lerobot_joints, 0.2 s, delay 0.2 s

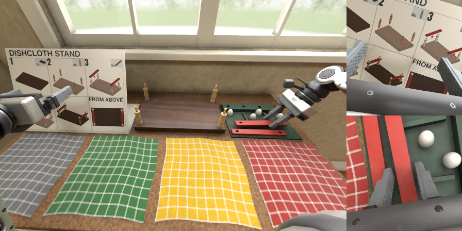R joints 95 91 -108 78 123 -77 -93, 363 -507 32, 15 48 -87, 95 -30 0, 34. L joints 19 10 0 136 15 -76 3, 507 202 217, 96 -17 -21, -18 -98 0, 110. Torso joints 307. Base. Head -18 42. Camera 119 -26 407, 71 -23 -67, -31 -95 0
{"right_j1.pos": 95.1, "right_j2.pos": 91.0, "right_j3.pos": -108.2, "right_j4.pos": 77.6, "right_j5.pos": 123.4, "right_j6.pos": -77.1, "right_j7.pos": -93.0, "right_grip.pos": 31, "left_j1.pos": 19.4, "left_j2.pos": 9.5, "left_j3.pos": -0.4, "left_j4.pos": 135.6, "left_j5.pos": 15.0, "left_j6.pos": -75.8, "left_j7.pos": 2.5, "left_grip.pos": 100, "t1.pos": 307.0, "forward.pos": 0.0, "left.pos": 0.0, "turn_left.pos": 0.0, "pan.pos": -18.0, "tilt.pos": 42.1}

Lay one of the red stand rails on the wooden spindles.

{"right_j1.pos": 94.9, "right_j2.pos": 90.9, "right_j3.pos": -108.3, "right_j4.pos": 77.5, "right_j5.pos": 123.6, "right_j6.pos": -76.8, "right_j7.pos": -93.1, "right_grip.pos": 0, "left_j1.pos": 19.4, "left_j2.pos": 9.5, "left_j3.pos": -0.4, "left_j4.pos": 135.6, "left_j5.pos": 15.0, "left_j6.pos": -75.8, "left_j7.pos": 2.5, "left_grip.pos": 100, "t1.pos": 307.0, "forward.pos": 0.0, "left.pos": 0.0, "turn_left.pos": 0.0, "pan.pos": -18.0, "tilt.pos": 42.0}
